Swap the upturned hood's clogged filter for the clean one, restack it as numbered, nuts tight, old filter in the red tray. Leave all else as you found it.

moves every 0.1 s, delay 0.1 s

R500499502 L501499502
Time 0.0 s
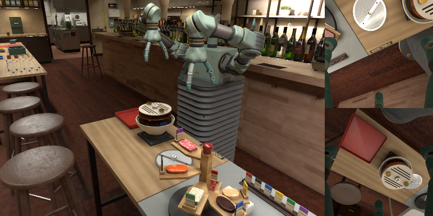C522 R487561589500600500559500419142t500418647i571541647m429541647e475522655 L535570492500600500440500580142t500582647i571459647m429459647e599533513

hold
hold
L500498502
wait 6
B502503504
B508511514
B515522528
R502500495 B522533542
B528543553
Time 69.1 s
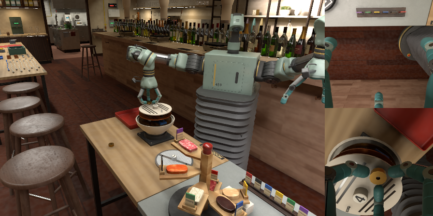C522 R483615549500600500585500553034t500475633i521512633m479512633e459560615 L621570426500600500411500546142t500582647i571459647m429459647e670533472

R501501500500576500500i495497500m505497500
R500502500500573500500t500505500e499504496
R500502501500552500500t500504500i497498500m503498500
Rt500501499i497498498m503498498
R501500501t500503497i493496495m507496495
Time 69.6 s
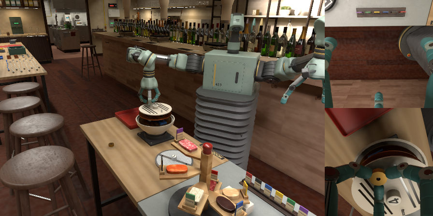C522 R483616548499600500588500452024t500480633i517510633m483510633e459562614 L621570426500600500411500546142t500582647i571459647m429459647e670533472

Rt500506495i489494492m511493492
Rt500505496i491495494m509495493
R501498501500496500500t500504498i493497496m507497496
R501498502500475500500
R502498502500451500500
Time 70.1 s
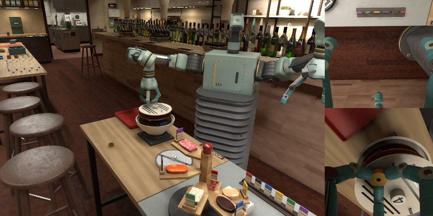C522 R483616548500600500584500446022t500480631i516509632m484509632e459562614 L621570426500600500411500546142t500582647i571459647m429459647e670533472

R501498502500433500500i494496496e501493499
R501498502500426500500m508497495
R501498502500424500500t500505497i493495495m509496494
R501498502500424500500t500506497i492494495m510495494
R500498502500424500500t500506496i491494494m511495493
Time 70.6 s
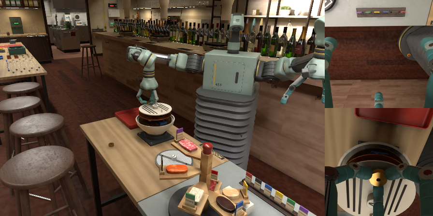C522 R483616548500600500595500531022t500480632i516509632m483509632e459560614 L621570426500600500411500546142t500582647i571459647m429459647e670533472

R500498502500424500500
R500498502500424500500e501493499
R500498502500424500500
R499498502500423500500
R499498501500423500500
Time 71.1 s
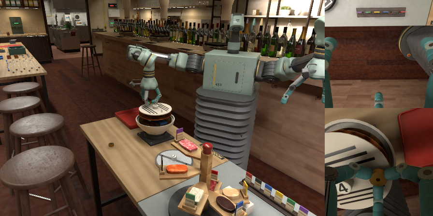C522 R483616549500600500513500599022t500480631i516509631m484508632e459559615 L621570426500600500411500546142t500582647i571459647m429459647e670533472

R499498501500424500500
R499498500500424500500e501493497
R500498500500424500500
R500498500500424500500
R500498500500424500500
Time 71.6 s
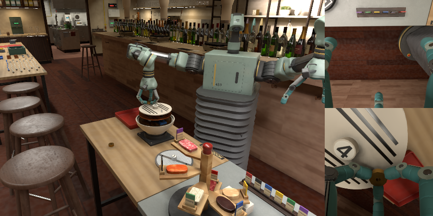C522 R483616549500600500416499555022t500479631i516508631m484508631e460557615 L621570426500600500411500546142t500582647i571459647m429459647e670533472

R500499500500424500500e501493498
R501498500500423500500
R501498500500423500500
R501498500500424500500t500507496m510496494
R501498500500428500500
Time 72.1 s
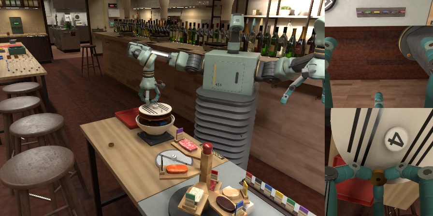C522 R483616548499600500415500448022t500480631i516508631m484508631e460554615 L621570426500600500411500546142t500582647i571459647m429459647e670533472

R501497500500449500500
R501496501500473500500
R501496501500491500500
Rt500504498i494497497m506498497
hold
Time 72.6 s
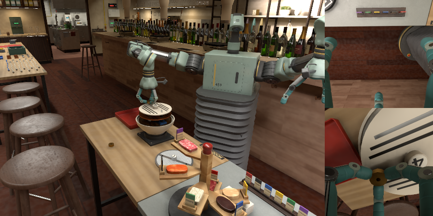C522 R483615548500600500466500406022t500480631i516508632m484508631e460553615 L621570426500600500411500546142t500582647i571459647m429459647e670533472

hold
R501489501e502491497
R500480500500501500500
R495472499500507500500
R487473496500514500500
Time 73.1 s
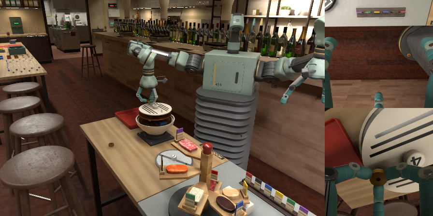C522 R483613548500600500466500406022t500480631i517509632m484509632e461551615 L621570426500600500411500546142t500582647i571459647m429459647e670533472

R474480492500520500500
R461491488500523500500i493496495m506497496
R449504485500525500500t500506497i492496495m508496495
R443517483500528500500i491495494
R443528483500530501500i492496495
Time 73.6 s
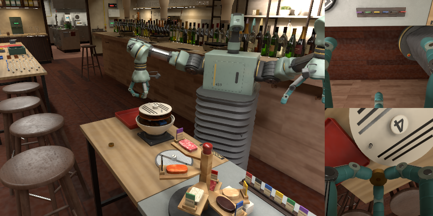C522 R471606544500600500442500418022t500480631i516508632m484508632e461549614 L621570426500600500411500546142t500582647i571459647m429459647e670533472

R447537484500531501500i491495494
R453546486500530501500t500507496i490495494m509495494
R459552488500529501500
R468558490499527501500
R476562493499525501500
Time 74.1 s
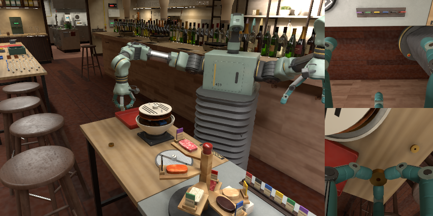C522 R448623537500600501413501451022t500480631i516509632m484508632e459555606 L621570426500600500411500546142t500582647i571459647m429459647e670533472

R484564496499522501500
R491563498499519501500e497525482
R497556499499513500500
R500547500
R501534501
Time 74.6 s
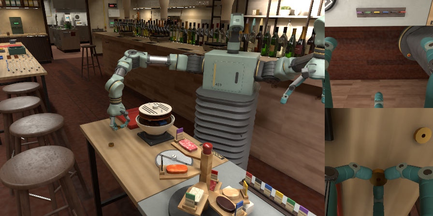C522 R441650535500600501402500481022t500480631i516509632m484508632e457566599 L621570426500600500411500546142t500582647i571459647m429459647e670533472

R501522501t500505498i493496496m507496496
R501511501t500502499i497498499m503499499
Rt500499500i501500500m499500500
Rt500498500i502501500m498501500
Rt500496500i503502500m497502500
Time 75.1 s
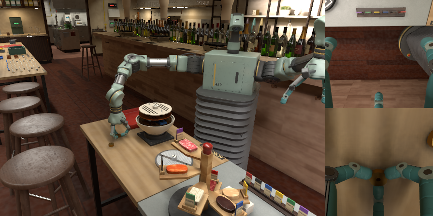C522 R441660535500600500402500483023t500479632i517509632m483509632e457570597 L621570426500600500411500546142t500582647i571459647m429459647e670533472

Rt500496500i503502500m497502500
Ri503502500m497502500
Ri503502500m497502500
Rm498502500
Rt500499501
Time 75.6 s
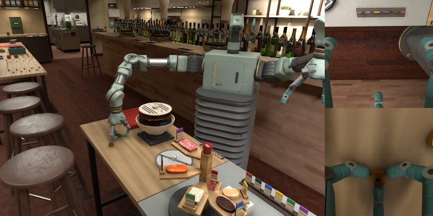C522 R441660535500600500402500483032t500475632i521511632m479511632e457570597 L621570426500600500411500546142t500582647i571459647m429459647e670533472

Ri501501501
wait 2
R501488500m499501501
R501476500
R501460500i500501500
R502450501
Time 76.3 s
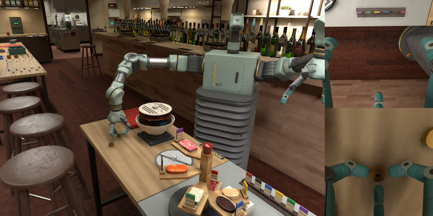C522 R441656534500600500402500483036t500474633i523513633m478513633e457569597 L621570426500600500411500546142t500582647i571459647m429459647e670533472

R502442501
R502437501
R502437501501499500500
R505438500501497500500
R513443500501494500500
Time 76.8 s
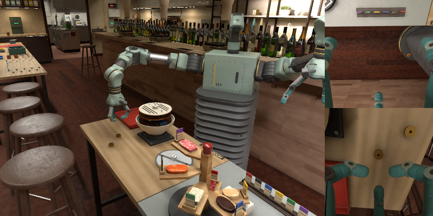C522 R441631535500600500402500482036t500474633i522513633m477513633e458560602 L621570426500600500411500546142t500582647i571459647m429459647e670533472

R524447500500492500500e505475503
R537453501500490500500e505478504
R547459502500489500500e505480503
R555466502500487500500e505482501
R559473501500487500500
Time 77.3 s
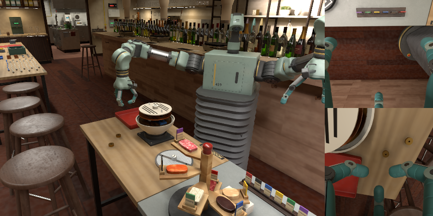C522 R454611535500600500405500469036t500474633i522513633m477513633e460550605 L621570426500600500411500546142t500582647i571459647m429459647e670533472

R562479501501486500500
R563485501501487500500
R561491502501487499500
R556498502500488499500
R546506502500489499500
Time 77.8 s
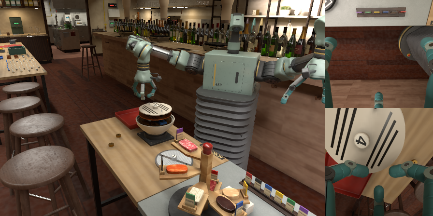C522 R480603535499600500413499451036t500474633i522513633m477513633e462544603 L621570426500600500411500546142t500582647i571459647m429459647e670533472

R534513501500491499500
R521522501500493499500
R510529501
R503530501
R500525501
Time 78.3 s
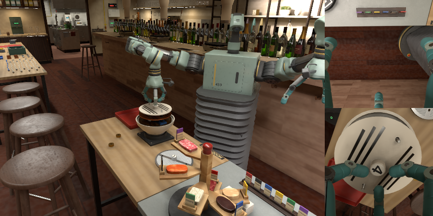C522 R491612535500600501419500442036t500474633i522513633m477513633e461546598 L621570425500600500411500546142t500582647i571459647m429459647e670533472

R500515501
hold
hold
hold
Rt500505500i496497500m504498500
Rm505497500
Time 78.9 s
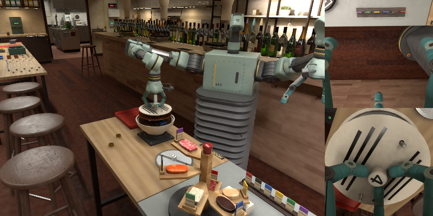C522 R491617535500600500419500442036t500474633i522513633m477513633e460549598 L621570426500600500411500546142t500582647i571459647m429459647e670533472

Rt500505500i495497500
Rt500498500i495497500m505497500
Ri499500500m505497500
Rt500500499i499499499m501499499
Rt500505498i494497496m506497496
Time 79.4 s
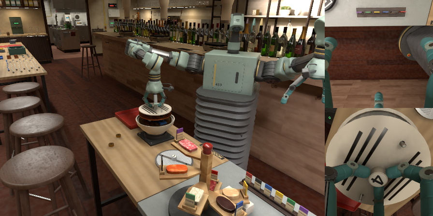C522 R491617535500600500419500442028t500475633i518510634m483510634e460549598 L621570426500600500411500546142t500582647i571459647m429459647e670533472

Rt500509496i489494493m509495493
R501498501
R501491501m509495494
R501483501t500506497
R500474500
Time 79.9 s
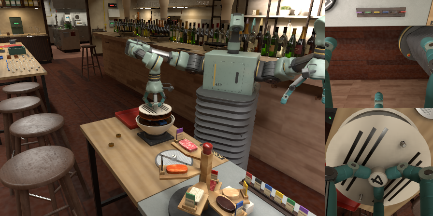C522 R491616535500600500419500441024t500478632i517510632m484509632e460549598 L621570426500600500411500546142t500582647i571459647m429459647e670533472

R499469498
R495468490t500507496i489494493m510495494
R490470480t500508495i488493492m511494492
R482475466t500509494i487492491m513493491e508481474
R476480455t500509495
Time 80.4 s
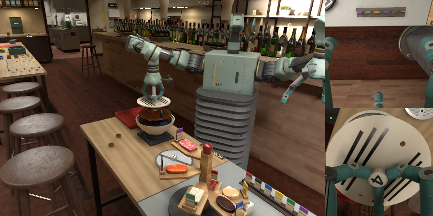C522 R489605531500600500419500442024t500478632i517510632m484509632e462544597 L621570426500600500411500546142t500582647i571459647m429459647e670533472

R472487448
R470493445
R470501444
R470509445
R472520448
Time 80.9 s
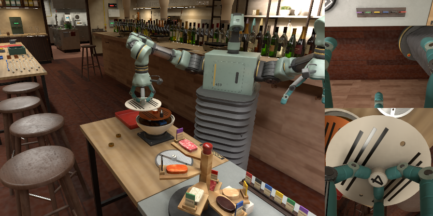C522 R477601508500600501419501442024t500478632i517510632m484509632e466539580 L621570425500600500411500546142t500582647i571459647m429459647e670533472

R473530452
R478541460
R482549469
R489557481
R494561490m512494492
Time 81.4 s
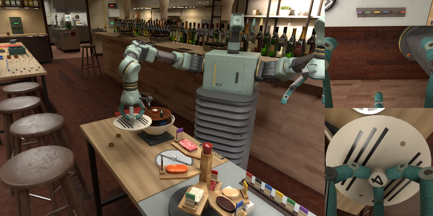C522 R466617489500600501419501442024t500478632i517510632m484509632e470547560 L621570425500600500411500546142t500582647i571459647m429459647e670533472

R498564497
R499564501
R500561502
R500556502
R501547501
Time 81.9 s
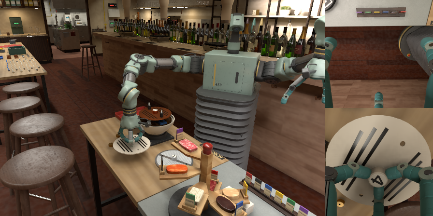C522 R465645487500600501419500441024t500478632i517510632m484509632e469564555 L621570426500600500411500546142t500582647i571459647m429459647e670533472

R501537502
R501525501
R501516501t500507496i490494494m510495495
R501508501t500502499i496498498m503498498
Rt500499500i501500500m499500500
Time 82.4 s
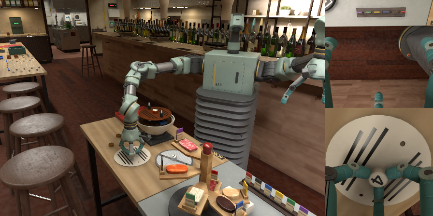C522 R465659487500600500419500442024t500478632i517510632m484509632e470573553 L621570425500600500411500546142t500582647i571459647m429459647e670533472

Rt500498500i502501500m498501500
Rt500497500i503501500m497502500
Rt500496500i503502500m497502500
Rt500496500i505503500m495503500
Rt500499500
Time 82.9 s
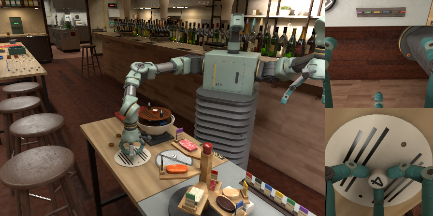C522 R465660487500600500419500441032t500474632i520512632m480511632e470574553 L621570425500600500411500546142t500582647i571459647m429459647e670533472

hold
Ri502501500m499501500
hold
hold
Ri499499500
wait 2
R500487501
R501475501
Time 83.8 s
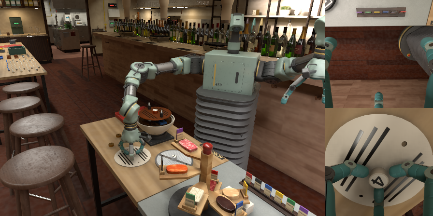C522 R465659487500600500419500442037t500474632i523513632m477513632e470574553 L621570425500600500411500546142t500582647i571459647m429459647e670533472

R501458501
R502447503
R503438506
R505435510
R509435516
